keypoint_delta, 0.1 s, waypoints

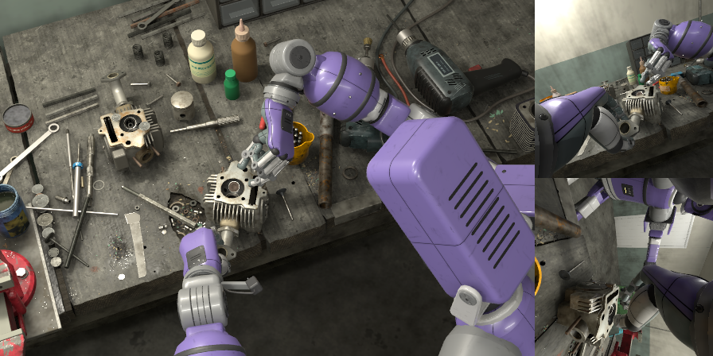R -88 1348 920, -71 61 -36, 43 -3 -90, 16, tips 15 25 124, 15 68 125, 7 44 74, -10 40 66. L -140 1383 772, 19 90 40, 39 30 -87, 26, tips 15 -24 124, 21 -65 125, 4 -64 125, -12 -61 122. Camera 1464, -3 83 56, 100 4 0

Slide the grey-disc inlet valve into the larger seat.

R512496500513518515500508512t500500500i500500500m500500500r500500500 L500498500494496513505506487t503486497i500507498m500502499r500500500
